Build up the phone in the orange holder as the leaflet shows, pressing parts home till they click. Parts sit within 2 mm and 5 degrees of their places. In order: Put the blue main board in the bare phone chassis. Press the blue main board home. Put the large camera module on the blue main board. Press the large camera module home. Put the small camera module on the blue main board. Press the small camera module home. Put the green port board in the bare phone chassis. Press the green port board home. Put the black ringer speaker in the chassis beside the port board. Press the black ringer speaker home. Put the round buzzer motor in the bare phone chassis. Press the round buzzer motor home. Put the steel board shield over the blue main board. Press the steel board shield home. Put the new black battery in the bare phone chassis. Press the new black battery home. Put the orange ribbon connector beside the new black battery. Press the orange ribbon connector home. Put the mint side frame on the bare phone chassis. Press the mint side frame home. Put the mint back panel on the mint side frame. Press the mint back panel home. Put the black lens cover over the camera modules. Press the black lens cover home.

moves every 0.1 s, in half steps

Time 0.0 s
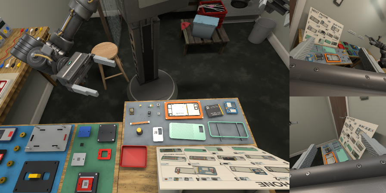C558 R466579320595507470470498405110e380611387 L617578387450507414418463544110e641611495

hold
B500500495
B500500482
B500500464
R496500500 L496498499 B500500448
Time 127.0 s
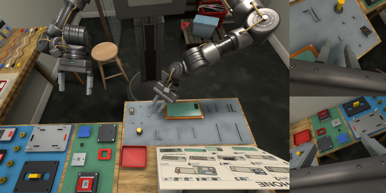C558 R422612329486564425402500518110e373609401 L503655330452577458427492568034e593579370

R484494499 L450502499508464492500e405496475
R488496499 L448502499508466492500e399494479
R490498499 L448502497506466492500
R492498500 L450504499506466492500
R496498500 L452504499506464492500
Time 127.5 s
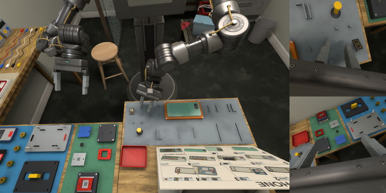C558 R418610329486564425402500518110e372609402 L488655329474583451408494538034e567579365

L450504499506464492500
L450504499506466492500
L452508501506466492500
L456510502506466492500
L466514500506474494500
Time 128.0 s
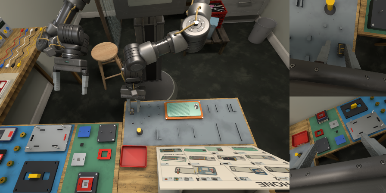C558 R418610329486564425402500518110e372609402 L475657329496587452400499506034e536581370

L480516501504484496500
L494510502500492498500
L500502500
hold
hold
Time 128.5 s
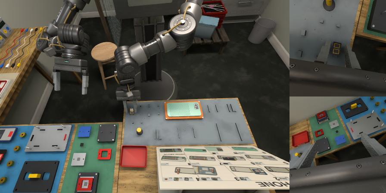C558 R418610329486564425402500518110e372609402 L472660329502588453400501498034e529581373

L500510500496500502500
L500516500494500502500
L502512500494500500500
hold
hold
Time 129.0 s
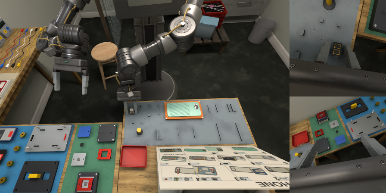C558 R418610329486564425402500518110e372609402 L472662329501586450400500498034e529583373

L500500502
L500500500500502502486
L500500500
L502500500500500500500
hold
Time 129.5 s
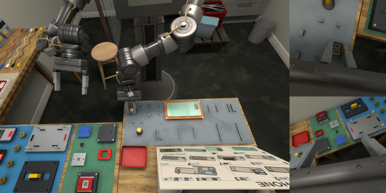C558 R418610329486564425402500518110e372609402 L472662329500586450400499499022e530583373

hold
hold
hold
L504484500
L514470501498500500500
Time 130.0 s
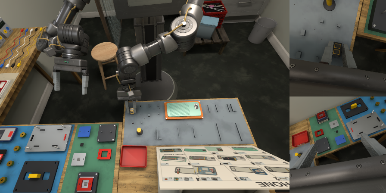C558 R418610329486564425402500518110e372609402 L473661329501586450400500499022e531583373

L548464503492500500500
L584470502486500499500e580478468
L604476504484500501500e588460467
L612484506484500499500e584444468
L614490506484500499500e575440476
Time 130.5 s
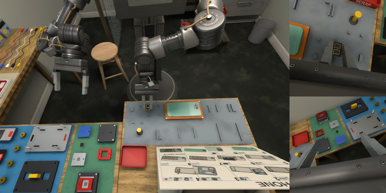C558 R418610329486564425402500518110e372609402 L494653330500580439400499499022e549574366

L614494506484500499500e573450484
L616498506486500499500e583470490
L614500506486500499500
L616500504484498499500
L614502506484498499500
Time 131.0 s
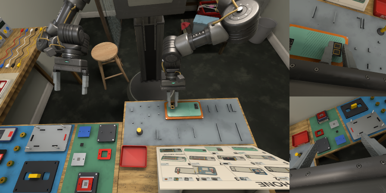C558 R418610329486564425402500518110e372609402 L527652332500569427400499499022e572568364

L612504506484500499500e613510520
L606506506484502499500e611488522
L594508505486500499500e571460514
L578510504488500499500e522436501
L552514505e524462505
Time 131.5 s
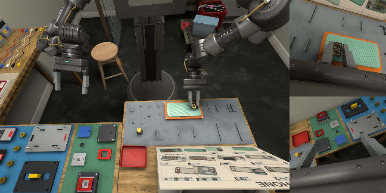C558 R418610329486564425402500518110e372609402 L552655334501559419400500500022e593561367

L528512501496500502500e561510523
L518508499e565528527
L512502499498500500500
hold
hold
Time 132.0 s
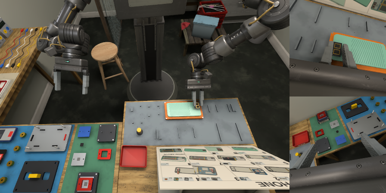C558 R419610329486564425402500518110e372609402 L556656334501557418400500499022e603564371

hold
hold
L500508502500500502500e510514507
L498512502e517532511
L500508500498500500500e512524509
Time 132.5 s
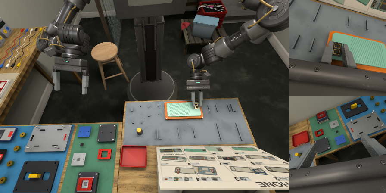C558 R418610329486564425402500518110e372609402 L555658334501557418400500499022e605567372

Le502508502
hold
L498500500
hold
L498496500
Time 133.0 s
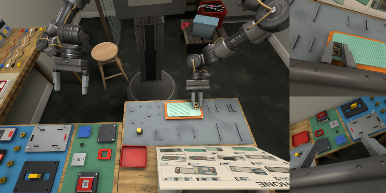C558 R418610329486564425402500518110e372609402 L555658334501557418400500499022e605568373

L498494500
hold
L500504502
hold
hold
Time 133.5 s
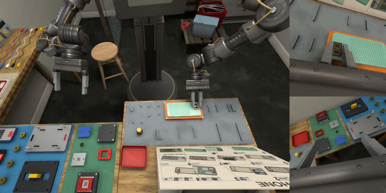C558 R418610329486564425402500518110e372609402 L555658334501557418400500499022e605568373

hold
L500500500500500500505
hold
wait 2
L500498500
L500494500
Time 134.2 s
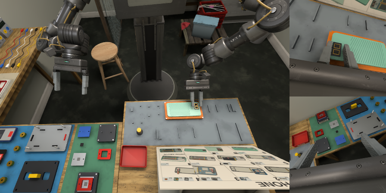C558 R418610329486564425402500518110e372609402 L555658334501557418400500499027e605568373

L500490500
L500492500
L500496500
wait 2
L500500500500500500473
hold
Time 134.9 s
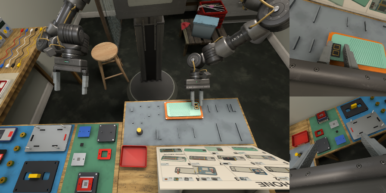C558 R418610329486564425402500518110e372609402 L555656334501557418400500499027e607568373

hold
hold
hold
hold
hold
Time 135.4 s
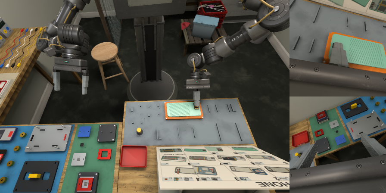C558 R418610329486564425402500518110e372609402 L555656334501557418400500499000e607568373

L502506500
L502510502e494506498
L500512502e502516504
L502514504e508522508
L504520504e506524508
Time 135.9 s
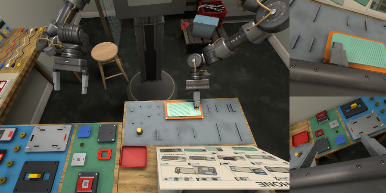C558 R418610329486564425402500518110e372609402 L555658334501556417400500499000e607570374

L504524504e507528510
L504524502e509524511
hold
hold
hold
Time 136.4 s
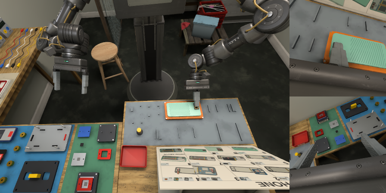C558 R418610330486564425402500518110e372609402 L555658334501555416400500499000e606572374

L502496502504502500500e525510513
L500468502502500500500e535496516
L502436504e551486523
L499420514500500502540e570496542
L499414526500500500540e579520554
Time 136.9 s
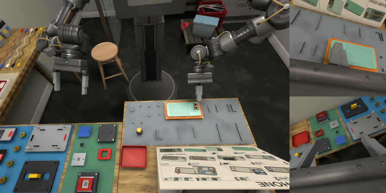C558 R418610329486564425402500518110e372608402 L555644336501555417400499499000e616571379

L500420534500500500540e569536558
L502432546500500500540e542506534
L499450556500502500540e515478511
L495466550498502500540e504472496
L496488542498500500540
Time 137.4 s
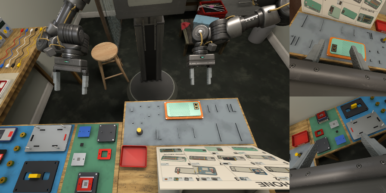C558 R418610329486564425402500518110e372609402 L555630349500555416400500499069e627571388

L499498524500498500540
L502502508500500500533
hold
hold
hold
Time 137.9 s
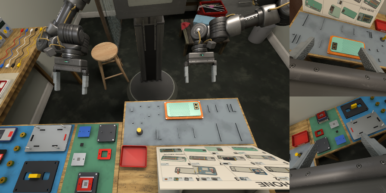C558 R418610329486564425402500518110e372609402 L555630350500554416400500499109e626571387

hold
hold
hold
hold
hold
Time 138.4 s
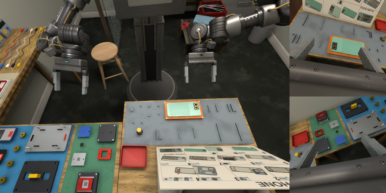C558 R418610329486564425402500518110e372609402 L555630350500555416400500499109e626571387

hold
hold
hold
hold
hold
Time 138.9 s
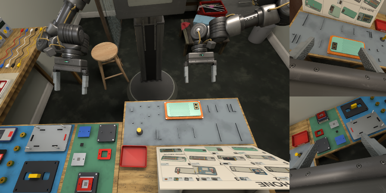C558 R418610329486564425402500518110e372609402 L555630350500555416400500499109e626571387

done
